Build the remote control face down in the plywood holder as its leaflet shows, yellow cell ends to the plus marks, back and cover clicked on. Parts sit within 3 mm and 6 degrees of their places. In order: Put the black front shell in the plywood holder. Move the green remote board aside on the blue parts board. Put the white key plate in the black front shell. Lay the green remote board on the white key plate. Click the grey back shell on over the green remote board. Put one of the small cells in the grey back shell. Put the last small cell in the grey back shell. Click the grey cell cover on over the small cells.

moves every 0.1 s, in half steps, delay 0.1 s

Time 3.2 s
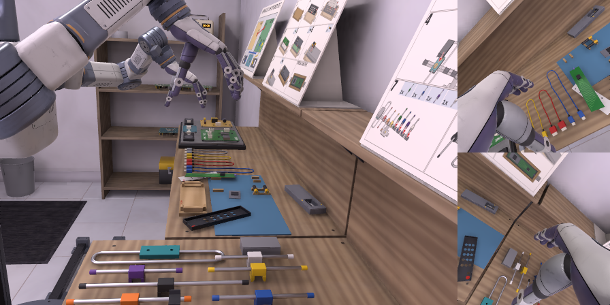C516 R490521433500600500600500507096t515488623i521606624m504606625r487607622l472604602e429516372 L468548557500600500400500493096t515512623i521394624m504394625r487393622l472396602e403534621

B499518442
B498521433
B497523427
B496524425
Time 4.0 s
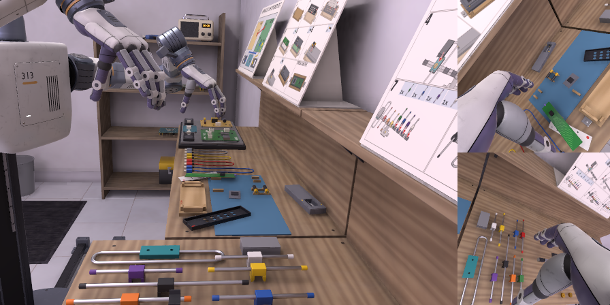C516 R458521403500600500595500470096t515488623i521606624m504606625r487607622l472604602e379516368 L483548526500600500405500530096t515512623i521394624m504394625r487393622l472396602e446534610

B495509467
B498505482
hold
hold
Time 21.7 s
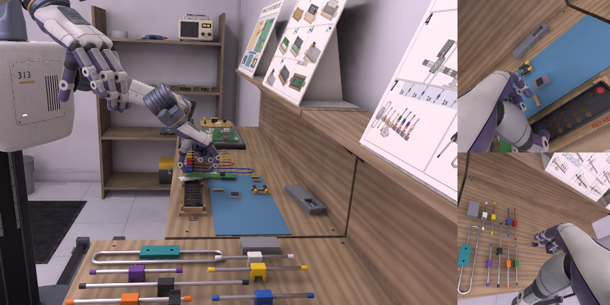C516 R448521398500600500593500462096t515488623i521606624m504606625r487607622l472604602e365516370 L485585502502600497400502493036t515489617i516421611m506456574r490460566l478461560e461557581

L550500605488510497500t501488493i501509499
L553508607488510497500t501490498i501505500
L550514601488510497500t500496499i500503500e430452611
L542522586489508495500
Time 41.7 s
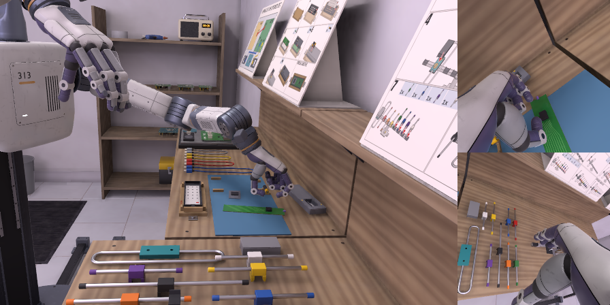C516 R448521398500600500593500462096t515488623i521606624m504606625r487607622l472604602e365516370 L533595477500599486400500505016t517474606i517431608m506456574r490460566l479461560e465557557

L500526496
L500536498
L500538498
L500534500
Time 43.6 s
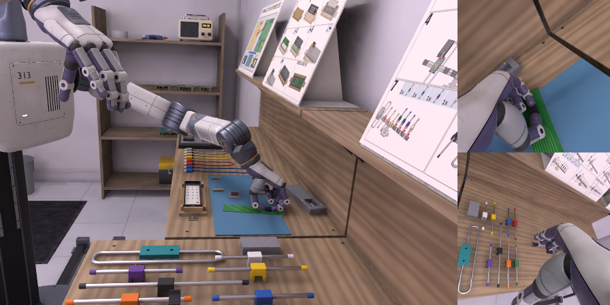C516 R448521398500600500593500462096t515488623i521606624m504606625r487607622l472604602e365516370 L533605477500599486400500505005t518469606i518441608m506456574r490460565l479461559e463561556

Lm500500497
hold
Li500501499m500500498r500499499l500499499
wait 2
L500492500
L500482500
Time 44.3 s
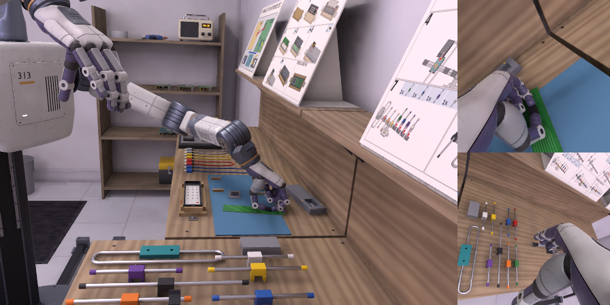C516 R448521398500600500593500462096t515488623i521606624m504606625r487607622l472604602e365516370 L533605477500599486400500505005t518469606i518441607m507456569r491459562l478460556e463561556

L496464500500504500500
L486452502502512500500e508478519
L464444502504528500500e508476537
L442442505504546498500e506478556
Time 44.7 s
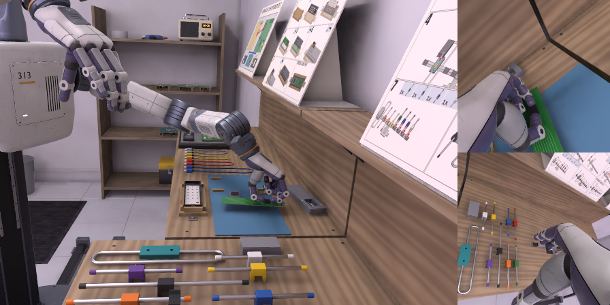C516 R448521398500600500593500462096t515488623i521606624m504606625r487607622l472604602e365516370 L531598477499599487401500510005t518469606i518441607m507456569r491459562l478460556e464559557

L422450505504564500500
L408462507504574500500
L400476505504580502500
L400486505504582502500
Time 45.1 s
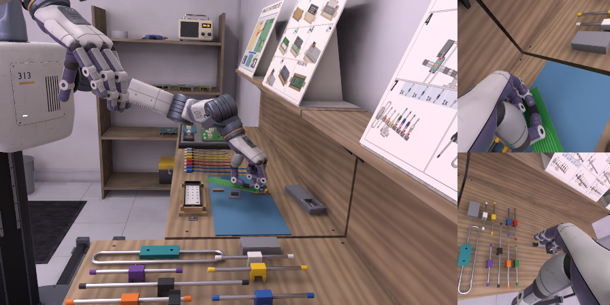C516 R448521398500600500593500462096t515488623i521606624m504606625r487607622l472604602e365516370 L515589478496600491414501551005t518469606i518441607m507456569r491459562l478460556e465555569

L400496505502584504500
L400506505502582504500
L406518505501576506500
L416526504499568506500
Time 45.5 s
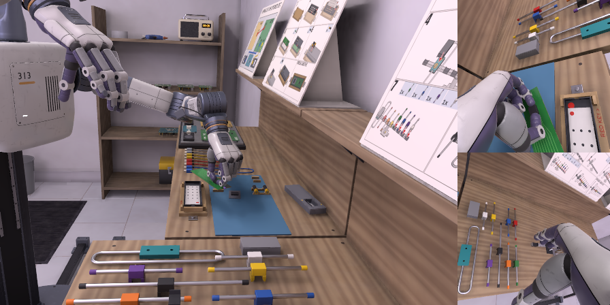C516 R448521398500600500593500462096t515488623i521606624m504606625r487607622l472604602e365516370 L495588480491600498454498589005t518469606i518441607m507456569r491459562l478460556e463555578

L434532504499554506500
L452536502498540504500
L472534501500524504500e496508500
L488526499
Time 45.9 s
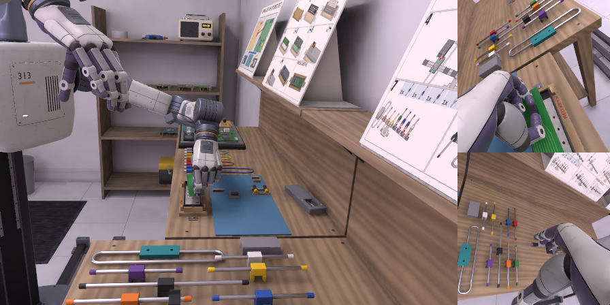C516 R448521398500600500593500462096t515488623i521606624m504606625r487607622l472604602e365516370 L483594480488599500486498599005t518469606i518441607m507456569r491459562l478460556e461558580

L498514500
hold
hold
hold
L498506502500502502500
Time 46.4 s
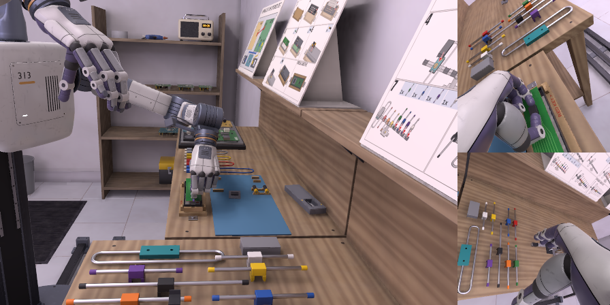C516 R448521398500600500593500462096t515488623i521606624m504606625r487607622l472604602e365516370 L482597480487599501489497599005t518469606i518441607m507456569r491459562l478460556e460559580

L498512504500502504500
L498516504
L500514502
Li500501500
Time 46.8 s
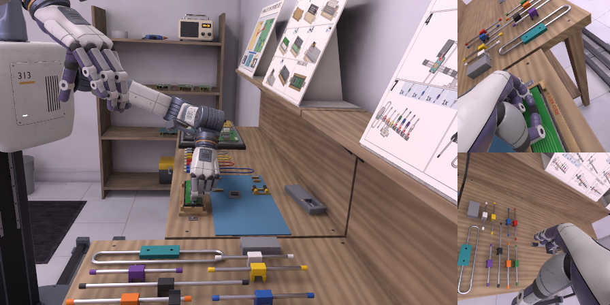C516 R448521398500600500593500462096t515488623i521606624m504606625r487607622l472604602e365516370 L482599481485599501490497599005t518469606i518441607m507456569r491459562l478460556e460560580

Lt500501500i500499500
Lt500504501i500497500
Lt500504500i500495500
Lt500501500i499495500m500500502r500500502l500500502
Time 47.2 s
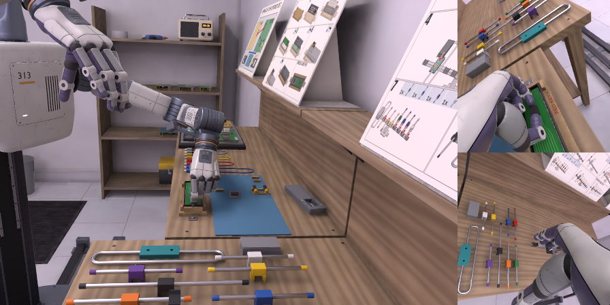C516 R448521398500600500593500462096t515488623i521606624m504606625r487607622l472604602e365516370 L482600481485599501490497599009t518471606i518439607m507456569r491459562l478460556e460560580

Lm500500504l500501503
L500494500
L500484500m500500503r500500502
L500468500l501500501
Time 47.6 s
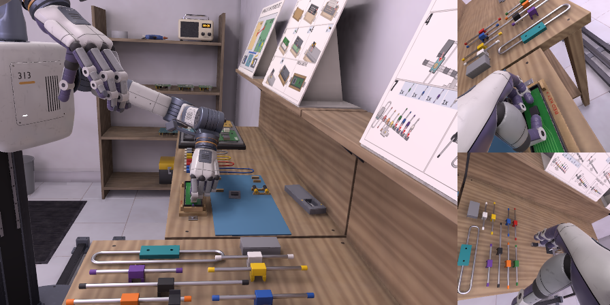C516 R448521398500600500593500462096t515488623i521606624m504606625r487607622l472604602e365516370 L482599481485599501490497599011t518471606i517434608m507456573r491459564l478461559e460560580

L500460500
L500462500
L500474500
hold
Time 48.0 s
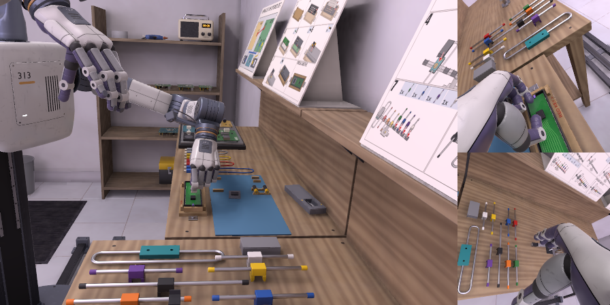C516 R448521398500600500593500462096t515488623i521606624m504606625r487607622l472604602e365516370 L482592481486599501489497599011t518471606i517434608m507456574r491459566l479461559e461558580

L500496500
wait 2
L500510500498500500500
L500520502
L502534504496500498500
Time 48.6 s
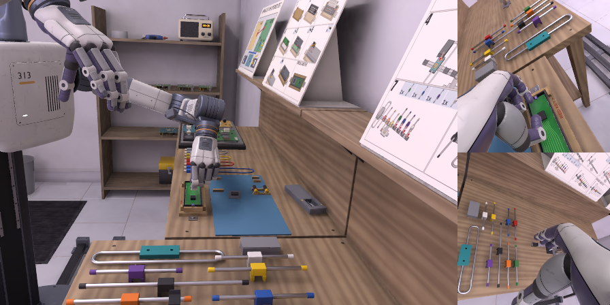C516 R448521398500600500593500462096t515488623i521606624m504606625r487607622l472604602e365516370 L482592481486599501490497599011t518471606i517434608m507456574r491459566l479461559e461557580

L502540502
L500538502
L500524500498498500500
L500512498
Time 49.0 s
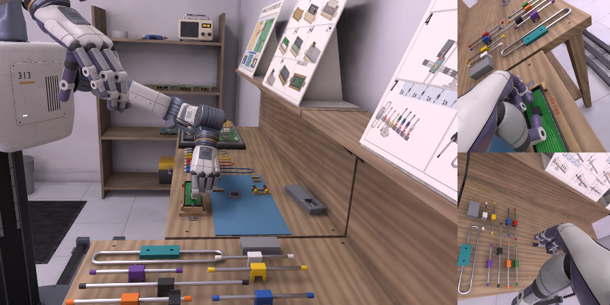C516 R448521398500600500593500462096t515488623i521606624m504606625r487607622l472604602e365516370 L482599481486599499490499599011t518471606i517434608m507456574r491459566l479461559e459561581

L502504496
L501500494
hold
L500500496
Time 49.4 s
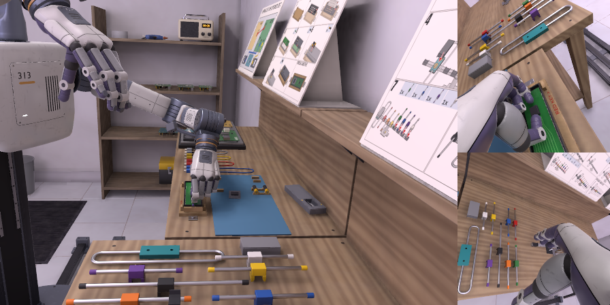C516 R448521398500600500593500462096t515488623i521606624m504606625r487607622l472604602e365516370 L482600481486599498489500599011t518471606i517434608m507456574r491459566l479461559e459561581

L500498498
L500486500
L500472502
L500464502
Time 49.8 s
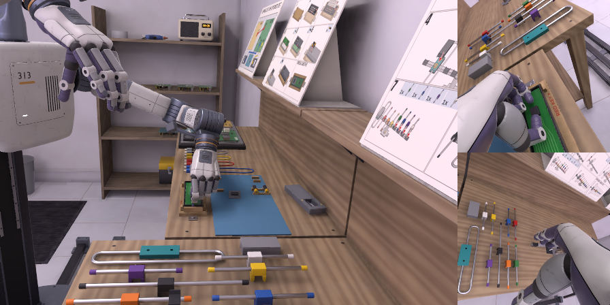C516 R448521398500600500593500462096t515488623i521606624m504606625r487607622l472604602e365516370 L482599480486599498489500599011t518471606i517434608m507456574r491459566l479461559e459561581

L498466502
L500478502
hold
L500500500
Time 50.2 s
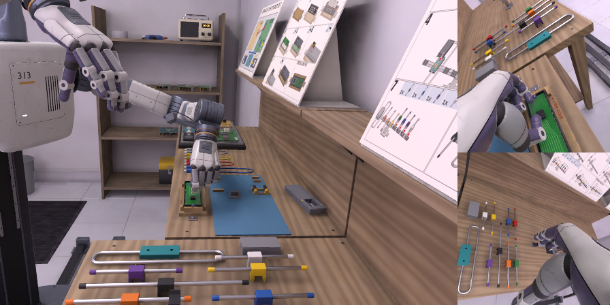C516 R448521398500600500593500462096t515488623i521606624m504606625r487607622l472604602e365516370 L482593481486599498489500599011t518471606i517434608m507456574r491459566l479461559e460559581

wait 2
Lt503499501i500497502m500500501
Lt523488503i498485509m499498517r499501507l500500501
Lt541469496i501453508m497474544r498493532l500501513
Lt543453482i504437494m497422544r494453553l492480539
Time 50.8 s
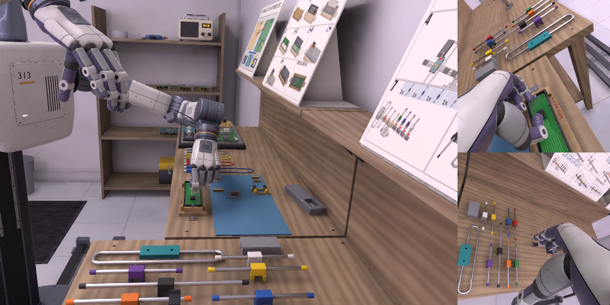C516 R448521398500600500593500462096t515488623i521606624m504606625r487607622l472604602e365516370 L482593481486599498489500599011t525469608i517429612m506457579r490460567l479461560e460559581

Lt522445470i509448484m499395506r493408532l482438537
Lt497453469i509474485r495411499l481424513
Li506491492r498449481l487441486
Lt491489493i503498498m501495495r500485489
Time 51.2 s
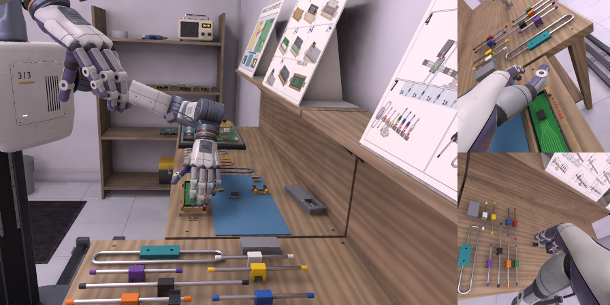C516 R448521398500600500593500462096t515488623i521606624m504606625r487607622l472604602e365516370 L482593481486599498489500599034t568408581i524363603m504355610r483376614l462405603e460559581

Lt497502505i501507506m500526517r501507505l499494495
Lt494512514i502514512m500581517r503554517l503521513
Lt485518518i502525517m501604477r506594490l513566510
Lt477519513m501575441r506583450l518579476
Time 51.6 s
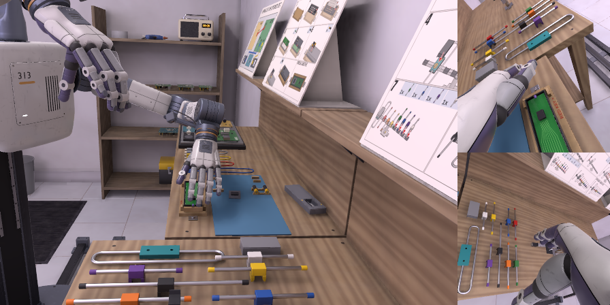C516 R448521398500600500593500462096t515488623i521606624m504606625r487607622l472604602e365516370 L482593481486599498489500599010t556402581i527368608m504386624r484381616l459386593e460559581

Lt483512506r504542444l513553452
Lt490506502i500506503r501507469
Lt497503501m500500494l502500484
Lt499502501m500499497r500499494l501499495
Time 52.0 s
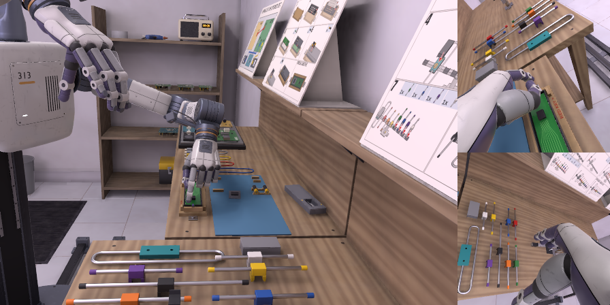C516 R448521398500600500593500462096t515488623i521606624m504606625r487607622l472604602e365516370 L482593481486599498489500599000t534420594i529388620m505460566r490464565l477464559e460559581

L504500500500498500500t500502500
L510500501500492500500r500500498
L525498503502482500500r500500499
L539498506504470500500
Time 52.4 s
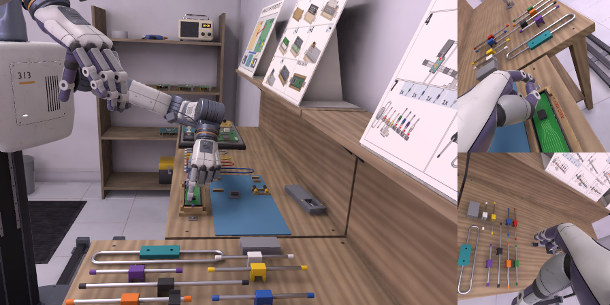C516 R448521398500600500593500462096t515488623i521606624m504606625r487607622l472604602e365516370 L483593481486599498487500599000t533422594i529390621m505459564r490463559l478463554e460559581

L557498508506456497500
L573498508508442497500
L588496510510430497500e512482484
L598496509510422499500e515480474
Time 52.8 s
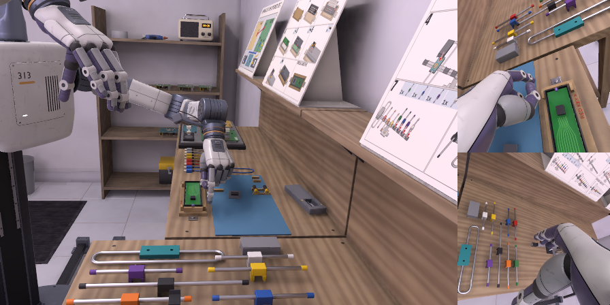C516 R448521398500600500593500462096t515488623i521606624m504606625r487607622l472604602e365516370 L493593482487599498460497592000t533422594i529390621m505459564r490463559l478463554e461557581

L602498510510418497500
L604496510508416497500
L604498510508416497500
L606498512508416497500
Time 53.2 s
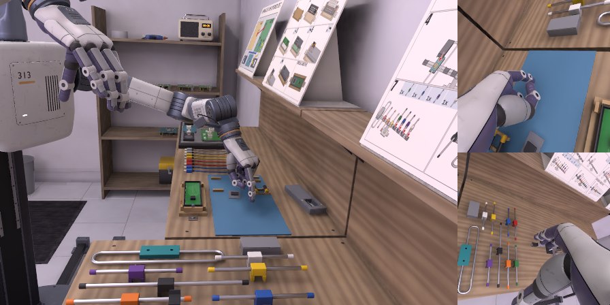C516 R448521398500600500593500462096t515488623i521606624m504606625r487607622l472604602e365516370 L513592484489599498418492557000t533422594i529390621m505459564r490463559l478463554e464554574

L602500510510418497500
L596500509510422497500
L581502507508432497500
L567504506506446497500
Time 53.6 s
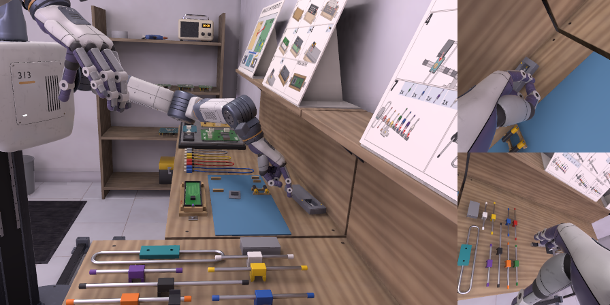C516 R448521398500600500593500462096t515488623i521606624m504606625r487607622l472604602e365516370 L533592486491600497400491505000t533422594i529390621m505459564r490463559l478463554e467551558

L549506506504460498500
L531506505504474498500
L516508502502486498500
hold
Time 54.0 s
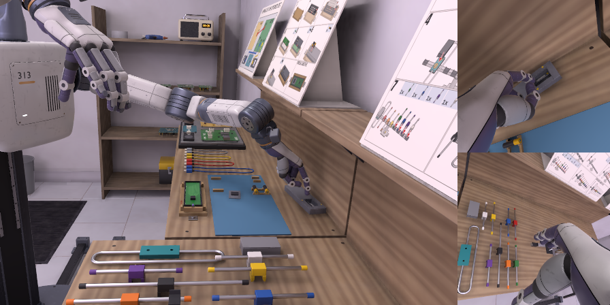C516 R448521398500600500593500462096t515488623i521606624m504606625r487607622l472604602e365516370 L544593488493600498404492475000t533422594i529390621m505459564r490463559l478463554e467548545

hold
L500500500
hold
L500500500500498500500
L502506500
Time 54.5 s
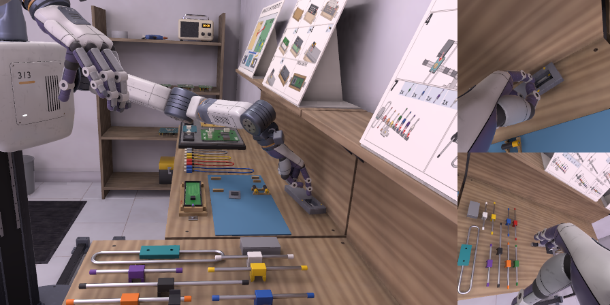C516 R448521398500600500593500462096t515488623i521606624m504606625r487607622l472604602e365516370 L545593488494600498404493473000t533422594i529390621m505459564r490463559l478463554e467547543

L504512498
L502522498
L502526498
L500524500
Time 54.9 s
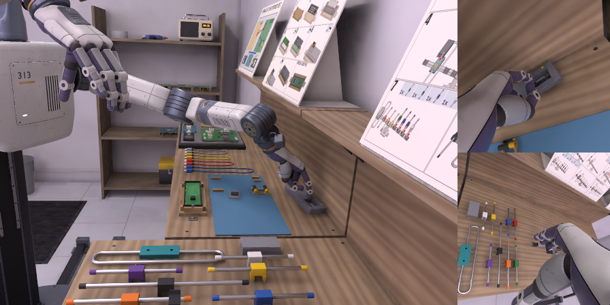C516 R448521398500600500593500462096t515488623i521606624m504606625r487607622l472604602e365516370 L545596487494600498404493472000t533422594i529390621m505459564r490463559l478463554e467548542

L500516500
L496508498
L492504499e505498506
L484502498
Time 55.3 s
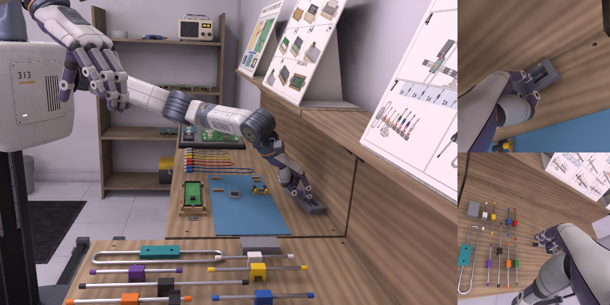C516 R448521398500600500593500462096t515488623i521606624m504606625r487607622l472604602e365516370 L545599487494600498404493472000t533422594i529390621m505459564r490463559l478463554e466550542

L476500499
L468500498
L461500496
L465500496i500501500
